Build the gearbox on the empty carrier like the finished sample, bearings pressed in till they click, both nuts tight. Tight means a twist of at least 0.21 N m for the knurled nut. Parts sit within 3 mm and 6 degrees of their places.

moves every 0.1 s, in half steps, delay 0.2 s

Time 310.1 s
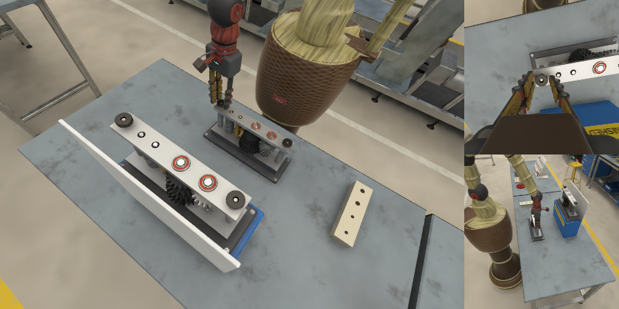C559 R504627374500600500573500431036e549469408

R501498501500400500500
R501496501500378500500
R501496501500378500500
R501496501500378500500
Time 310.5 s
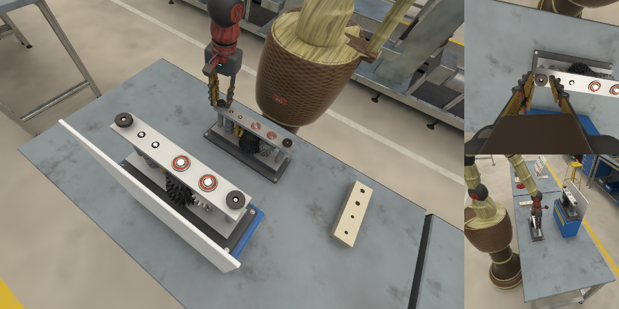C559 R504627374500600500596500471036e549469408

R502498504500378500500e500506500
R500498503500378500500
R501498501500378500500
R500494500500378500500
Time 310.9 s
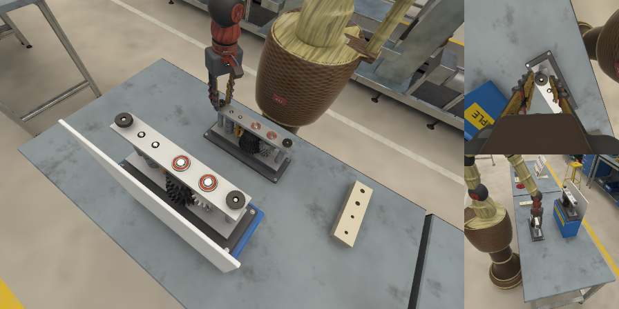C559 R504627374500600500582500557036e549469408

R501496501500378500500
R500498503500378500500
R502498504500378500500
R501498501501378499500
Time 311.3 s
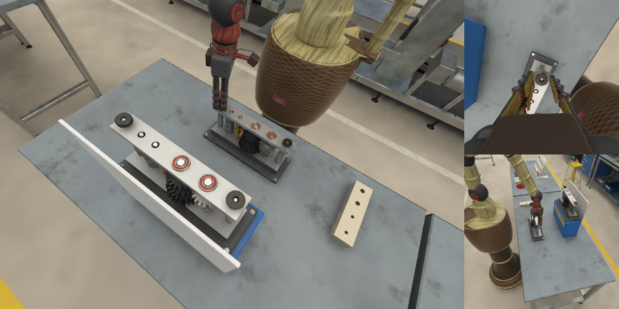C559 R504627374500600500507500600036e549469409

R501496501500378500500
R501498501500376500500
R502498504500376500500
R501498501500378500500
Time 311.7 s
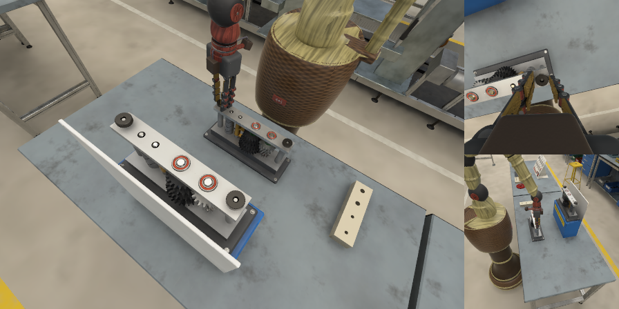C559 R504627374500600500426500567036e549469409

R501496501500378500500
R501498501500378500500
R501498501500378500500
R500498503500378500500
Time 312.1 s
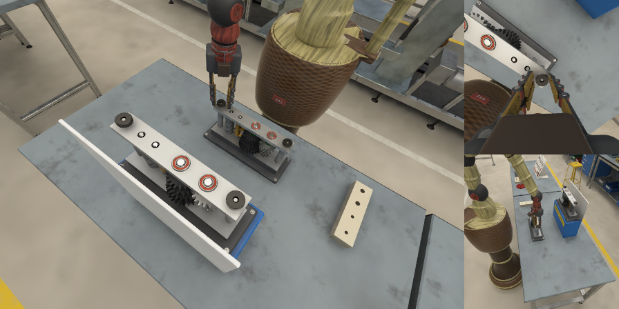C559 R504627374500600500401500484036e549469408

R500496503500378500464
R503496503500378500500
R503498503500386500500
R501498501499428501500
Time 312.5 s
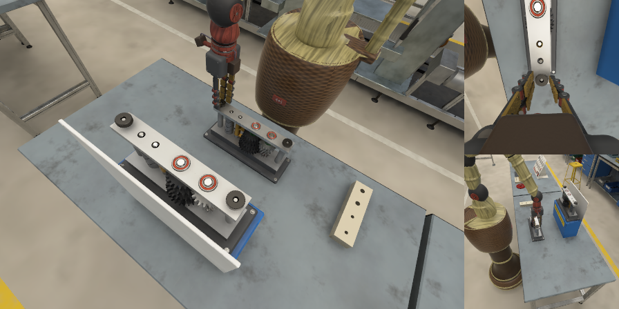C559 R504627374500600500451500413036e549469408

R501498501499480501500
R501496501500546500500
R502496504500596500500
R502496504500618500500
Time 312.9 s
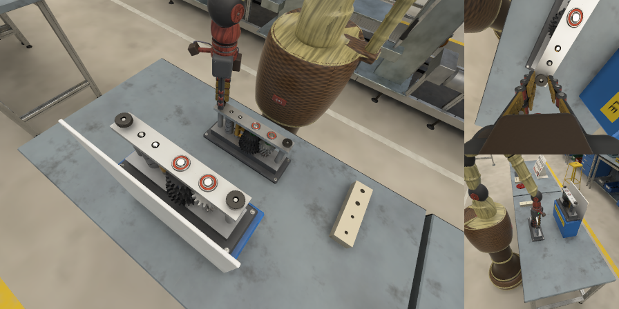C559 R504627374500600500487500401028e549469408

R503496503500622500500
R503496503500624500500
R503496503500624500500
R503496503500624500500
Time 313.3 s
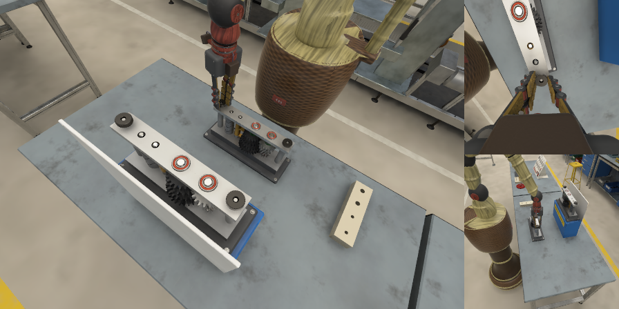C559 R504627374500600500417500444027e549469408

R504496504500622500500
R504496504499622501500
R504496504499624501500
R506496503500624500500
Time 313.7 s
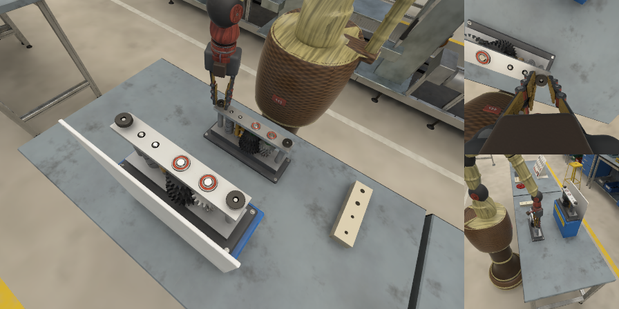C559 R504627374500600500405500530027e549469408

R504496501500622500500
R504496501500622500500
R504496501500624500500
R504496501500624500500
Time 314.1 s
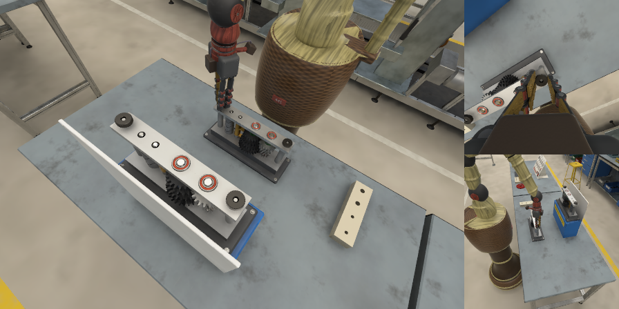C559 R504627374499600500464500593027e549469408

R504496501500622500500
R504496501500622500500
R503494500499624501500
R503494500499624501500
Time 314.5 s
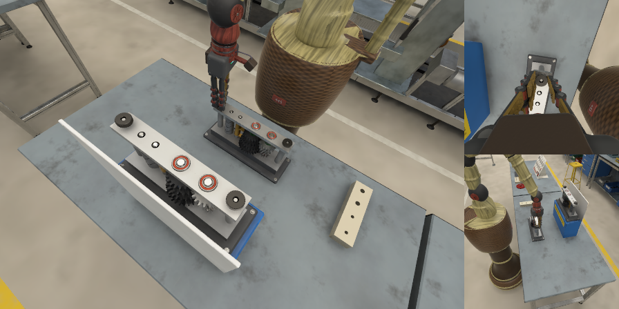C559 R504627374500600500551500586027e549469408

R503494500499622501500
R503494500499622501500
R503494500499622501514
R501494501499624501509
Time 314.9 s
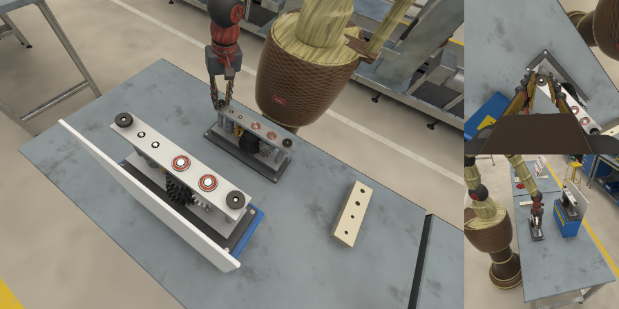C559 R504627374500600501599500513027e549469408

R501494501499614501500
R501494501499572501500
R501496501500528500500
hold
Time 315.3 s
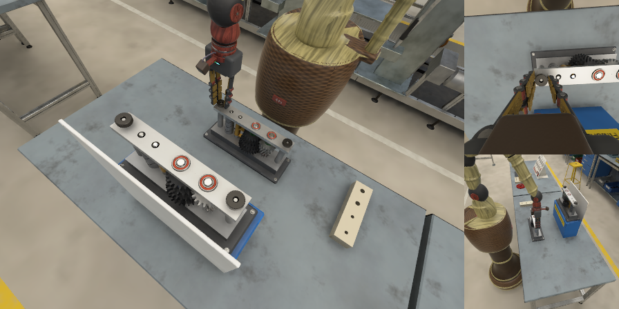C559 R505627374500600500576500435034e549469409

hold
hold
hold
hold
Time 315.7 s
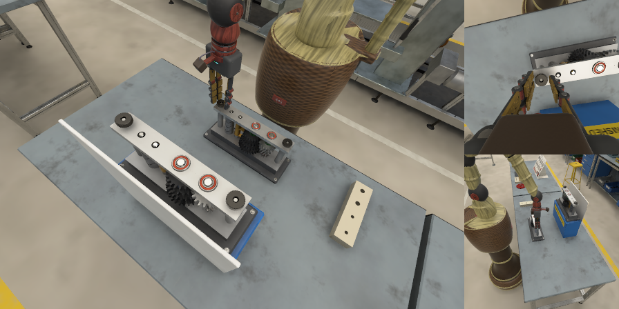C559 R504627374500600500573500431036e549469408

R501498501500450500500
R501498501500400500500
R501498501500378500500
R500496503500378500500
R500496503500378500500
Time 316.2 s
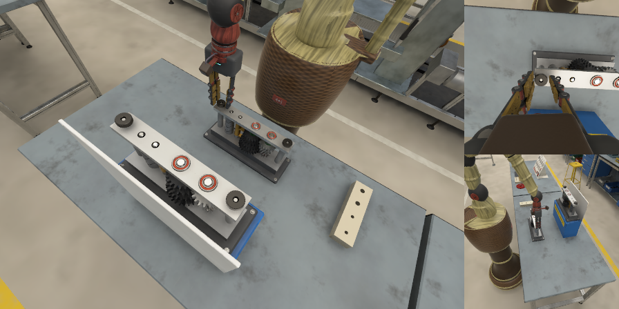C559 R504627374500600500592500461036e549469408

R501496501500378500500
R503498503500378500500
R501498501500378500500
R500498503500378500500
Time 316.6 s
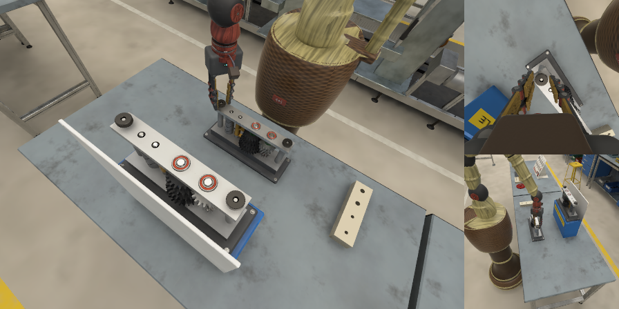C559 R504627374500600500588500547036e549469408

R500498503500378500500
R500498503500378500500
R501496501500378500500
R501496501501378499500
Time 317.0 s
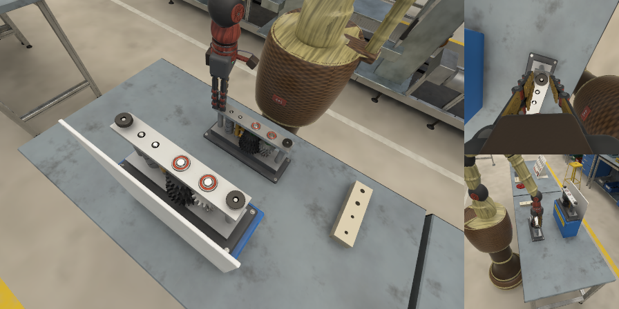C559 R504627374500600500518500598036e549469408

R501496501501378499500
R501498501500378500500
R501498501500378500500
R502496504500378500500
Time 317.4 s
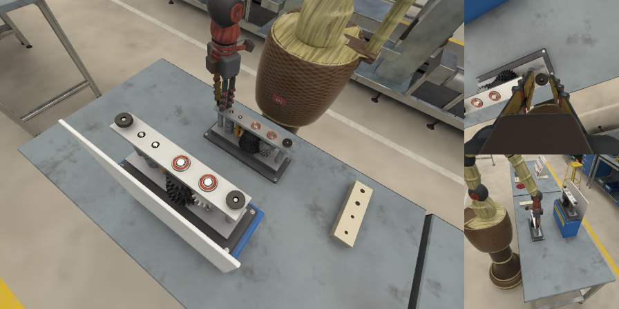C559 R504627374500600500434500575036e549469408

R500496503500376500500
R501498501500376500500
R501498501500378500500
R501496501500378500500
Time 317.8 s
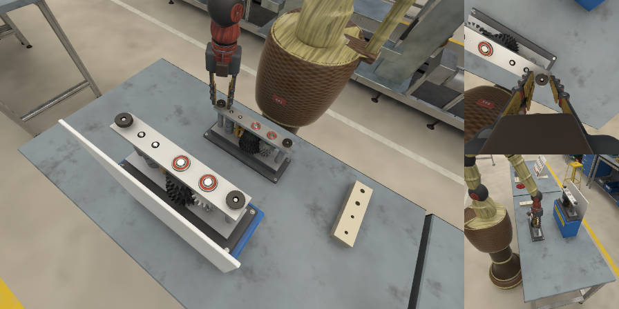C559 R504627374500600500400500495036e549469408

R501496501500378500464
R501498501500378500500
R501498501500386500500
R500498503500428500500
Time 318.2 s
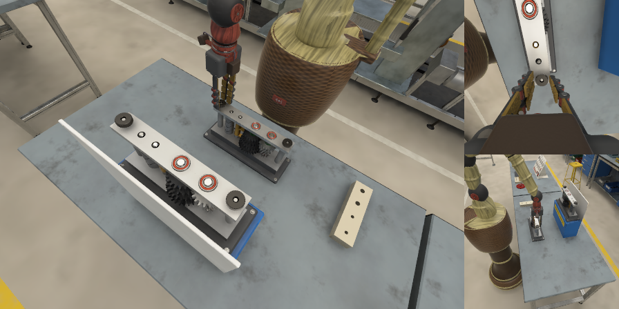C559 R504627374500600500442500419036e549469408

R500496503500482500500
R501496501500546500500
R501496501499594501500
R501496501499618501500
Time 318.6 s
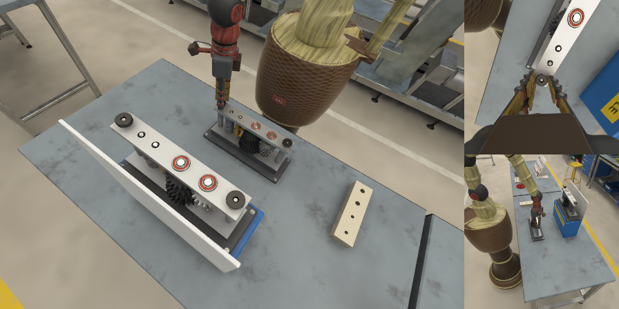C559 R504627374500600500490500400029e548469408

R501496501500624500500
R501496501500624500500
R503496503499622501500
R503496503499622501500
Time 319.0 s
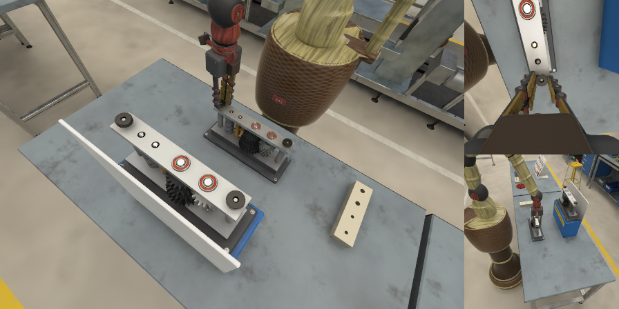C559 R504627374500600500423500436027e549469408

R503496503499622501500
R503496503500622500500
R503496503500622500500
R503496503499622501500
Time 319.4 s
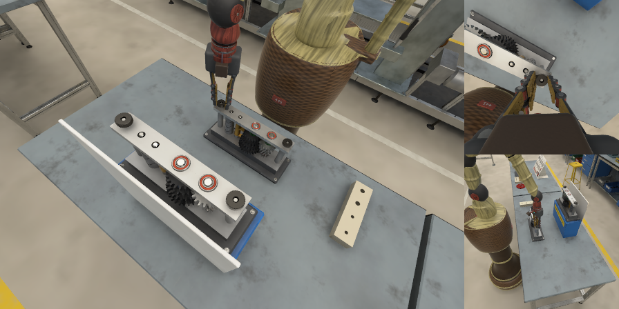C559 R504627374500600500402500520027e549469408

R503496503499624501500
R503496503500624500500
R503496503500622500500
R504496501500622500500
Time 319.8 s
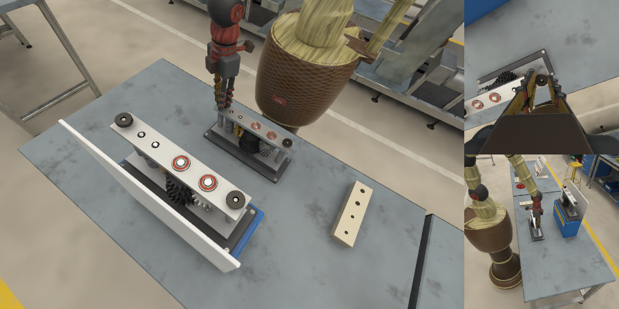C559 R504627374499600500455500589027e549469408

R504496501500622500500
R504496501500622500500
R504496501499622501500
R504496501499622501500
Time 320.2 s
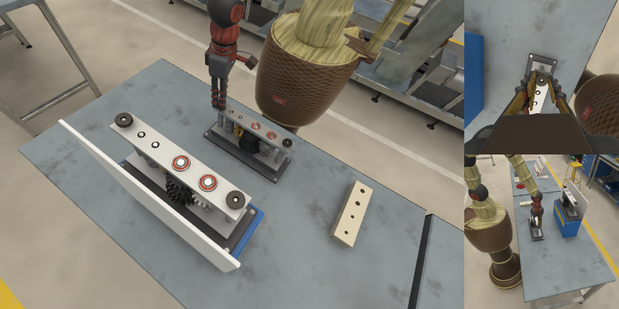C559 R504627374500600500541500591027e549469408

R504496501499622501500
R504496501499624501500
R503496500499624501515
R503496500499622501509
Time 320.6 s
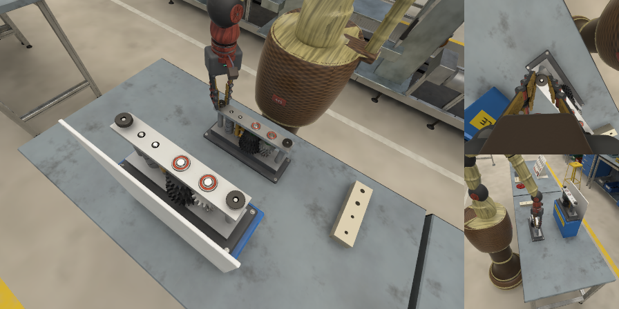C559 R504627374500600500597500525027e549469408

R503494500499614501500
R503494500499572501500
R503494500500528500500
R501498501
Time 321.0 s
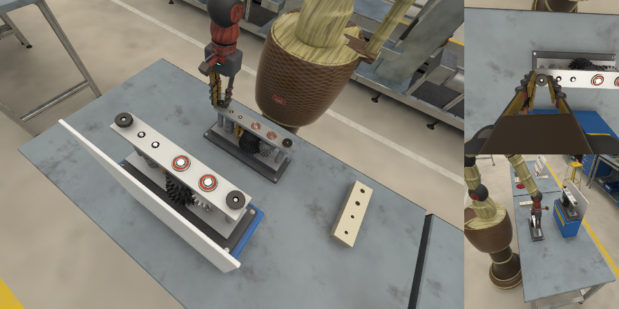C559 R504627374500600500581500441027e549469408

hold
hold
hold
hold
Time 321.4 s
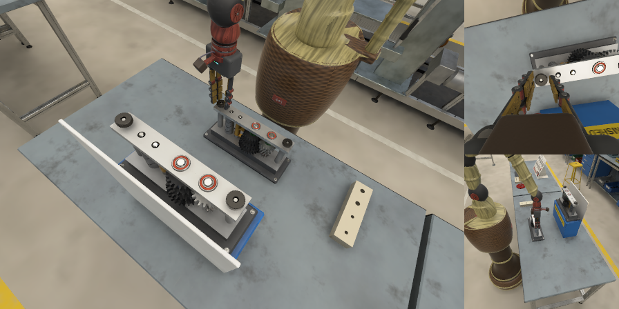C559 R504627374500600500573500431036e549469408

R503496503500450500500
R501496501500400500500
R501498501500378500500
R501498501500378500500
